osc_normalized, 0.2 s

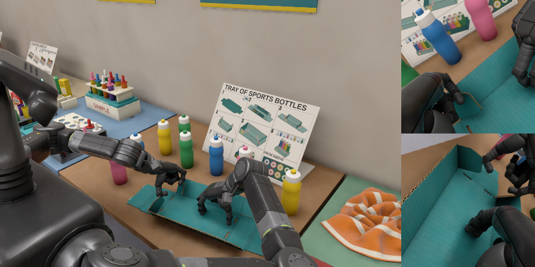R 478 -80 16, 0 1 -100, -10 100 1, 77, tips 17 -1 124, 22 91 125, 6 91 124, -10 41 65, -22 39 59. L 465 79 47, 3 -18 -98, -99 10 -5, 31, tips 16 -15 107, 16 -78 107, 6 -44 74, -10 -40 66, -21 -39 60. Base. Camera -103 -510 699, 68 56 -48, 61 -79 -4

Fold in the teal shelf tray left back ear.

[0.000, 0.000, 0.000, 0.000, 0.000, 0.000, -0.57, 0.000, 0.000, 0.000, 0.000, 0.000, 0.000, 0.000, 0.000, 0.000, 0.000, 0.000, 0.000, 0.000, 0.000, 0.000, -0.013, -0.001, 0.161, 0.028, -0.005, -0.096, 0.36, 0.000, 0.000, 0.000, 0.000, 0.000, 0.000, 0.000, 0.000, 0.000, 0.000, 0.000, 0.000, 0.000, 0.000, 0.000, 0.000, 0.000, 0.000]
